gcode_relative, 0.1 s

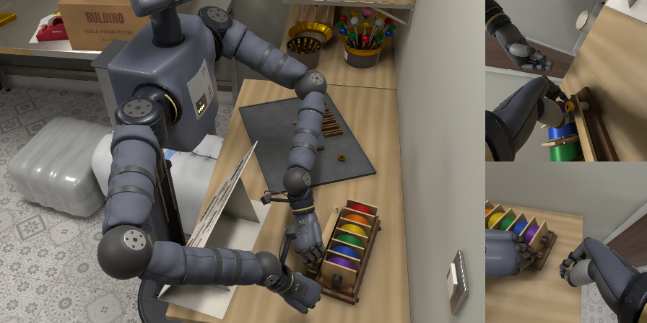R 471 -299 114, -17 45 -88, 96 -10 -24, 0, tips 13 38 123, 19 48 125, 7 44 68, -10 41 61, -21 40 55. L 480 -181 81, 44 2 -90, -7 100 -1, 10, tips 15 -28 124, 15 -63 125, 7 -45 63, -10 -43 56, -22 -41 51. Base. Camera 569 -931 1170, -25 67 -69, 95 31 -4

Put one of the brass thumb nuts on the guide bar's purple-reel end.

T2 G91 G1 X-1.0 Y0.3 Z-1.2 A0.0 B0.0 C-1.0 S0.0
